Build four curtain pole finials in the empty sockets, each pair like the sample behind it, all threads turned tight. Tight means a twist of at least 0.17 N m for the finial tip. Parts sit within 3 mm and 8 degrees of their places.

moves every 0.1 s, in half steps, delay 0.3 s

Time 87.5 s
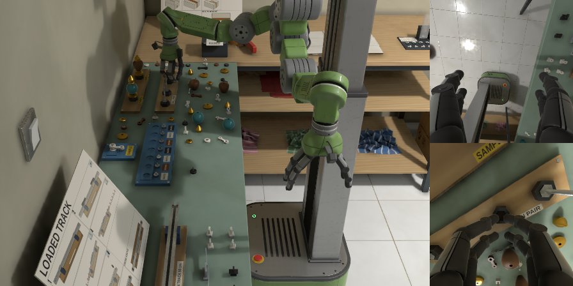C533 R455743738500600500549500587006t518489646i518511646m482512647r482488647e528679712 L566700511500600500400500493126t518574647i518426647m482426647r482574647e560664583

R504532504t500505498i500489495m500489495r500511495
R506532504t500505499i500488495m500488495r500512495
Rm500492496r500508496
R508512508t501502501i500494498m500494498r500506498
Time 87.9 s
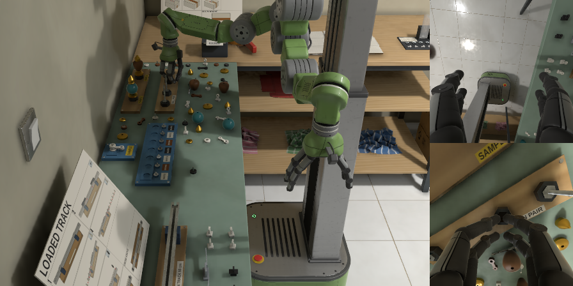C533 R455743738498600500549500587000t518492644i518508645m482508645r482491645e528679712 L567701510500600500400500493126t518574647i518426647m482426647r482574647e560664583

R508486508t501497503i500501500m500501500r500499500
R506476506t500493503i500508502m500507502r500493502
R502478502t500492502i500509502m500509502r500491502
hold
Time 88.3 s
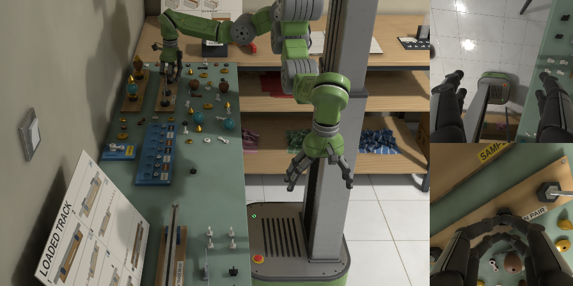C533 R455743738499600501549500587000t518493644i518506644m482506644r482494644e528679712 L566701511500600500400500493126t518574647i518426647m482426647r482574647e560664583

Rr500496501
hold
hold
hold
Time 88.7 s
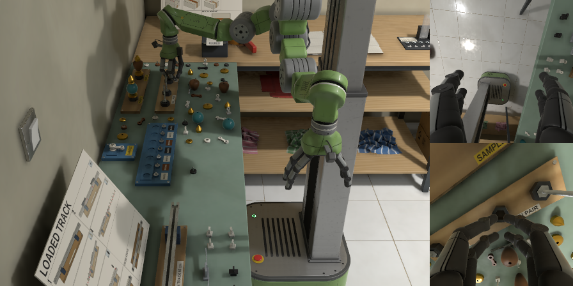C533 R456741738500600500549500587013t518485646i518514646m482514646r482486646e528678712 L566700511500600500400500493126t518574647i518426647m482426647r482574647e560664583

R500502502
R500500502
hold
hold
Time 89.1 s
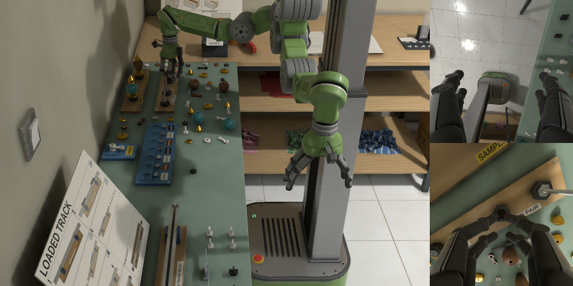C533 R456740738500600500549499587014t518485646i518514646m482515646r482485647e528678712 L566700511500600500400500493126t518574647i518426647m482426647r482574647e560664583

R502496500t500499500i500502500m500501500r500499500
R502484500t500493500i500507500m500507500r500493500
R502464500t500488500i500512500m500512500r500488500
R502442502t500484500i500517500m500517500r500483500
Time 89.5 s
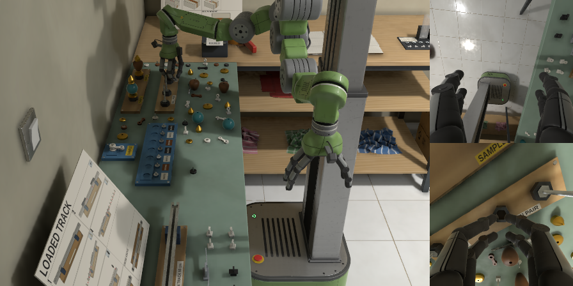C533 R455740738500600500549499587014t518485646i518515646m482515646r482485647e528678712 L566700511500600500400500493126t518574647i518426647m482426647r482574647e560664583

R502426502
R502432500
R502452500
R502474500
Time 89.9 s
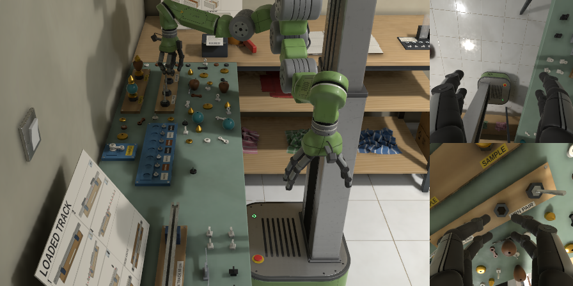C533 R455730738500600501549500587044t518469646i518530647m482530647r482470647e528674712 L566700511500600500400500493126t518574647i518426647m482426647r482574647e560664583

hold
hold
R500500502
hold
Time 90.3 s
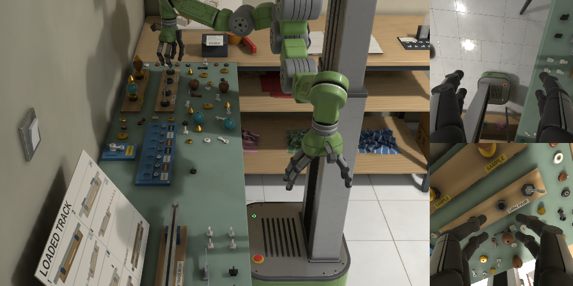C533 R456723738500600500549500587050t518467646i518533646m482533647r482467647e527672712 L566700511500600500400500493126t518574647i518426647m482426647r482574647e560664583

Rt500499500
Rt500494502i500506502m500506502r500494502
Rt500480504i500519503m500519503r500481503
Rt500468502i500532502m500532502r500467502
Rt500469499i500534498m500534498r500465498
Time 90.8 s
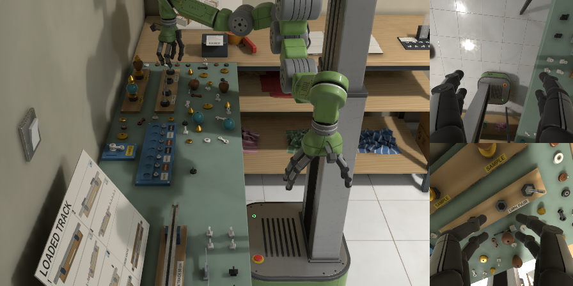C533 R455723738500600500549499587050t518467646i518533646m482533647r482467647e527672713 L566700511500600500400500493126t518574647i518426647m482426647r482574647e560664583

Rt500477497i500524497m500525497
Rt500488497
Ri500505499
hold
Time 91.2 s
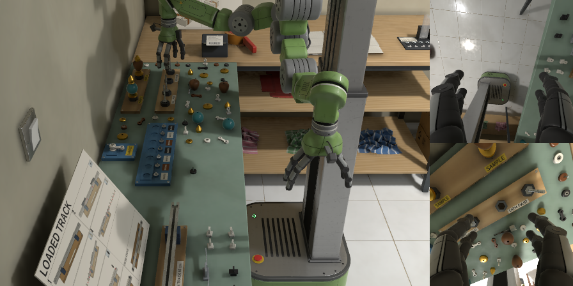C533 R455723738500600500549499587116t518434649i518566649m482566649r482433649e527672713 L566700511500600500400500493126t518574647i518426647m482426647r482574647e560664583

hold
R518502512500502500500t500506500i500497500m500497500r500502500
R534506524t500512500i500491500m500491500r500508500
R556520539500504500500t500512500i500488500m500488500r500512500
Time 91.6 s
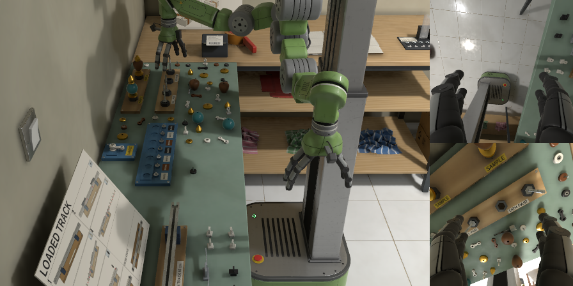C533 R455723738500600500549499587126t518426646i518574647m482575647r482427647e527672713 L566700511500600500400500493126t518574647i518426647m482426647r482574647e560664583

R570532551500506500500t500510500i500489500m500489500r500511500
R581542559500506500500t500507500i500490499m500490499r500511499
R583544563500506500500t500505500i500490500m500490500r500511500
R581544561500506500500t500504500i500489500m500490500r500511500
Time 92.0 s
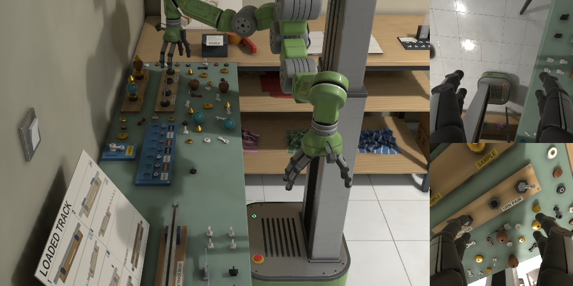C533 R463726744500600500551499586110t518438647i518564647m482564647r482436647e534674713 L566701511500600500400500493126t518574647i518426647m482426647r482574647e560664583

R575540555500506500500t500505500i500488500m500489500r500512500
R560530543502506500500t500506500i500489498m500489498r500512496
R542522530t500508500i500489493m500489494r500511492
R520510516t500508500i500488487m500488489r500512486
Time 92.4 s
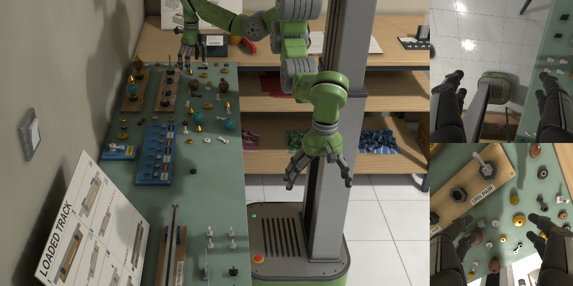C533 R480735757500600500555500584091t518444647i518552647m482553647r482449647e544678712 L566700511500600500400500493126t518574647i518426647m482426647r482574647e560664583

R508504506500500498500t500509497i500488486m500487486r500511487
Rt500509493i500489490m500489489r500511491
Rt500509490i500491495m500490494r500505496
Rt500510487i500497498m500498498r500503499
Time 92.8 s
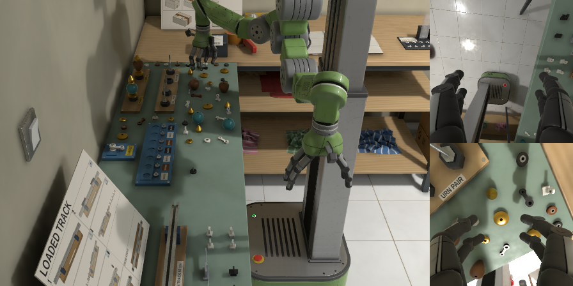C533 R487739762500600500556500583066t518454647i518536638m482537639r482465637e546679712 L566700511500600500400500493126t518574647i518426647m482426647r482574647e560664583

R500498500t500511490i500497499m500496499r500503500
Rt500509494i500498500
Ri500499500m500499500r500501500
Rt500497503i500495499m500495499r500504499
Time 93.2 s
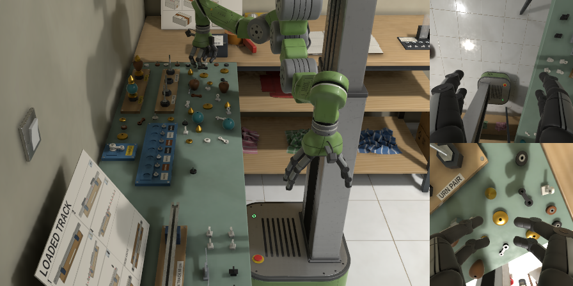C533 R488739762500600500557500582045t518466635i518527631m482527631r482472631e546679712 L566700511500600500400500493126t518574647i518426647m482426647r482574647e560664583

Rt500502500i500499500m500499500r500501500
hold
hold
hold
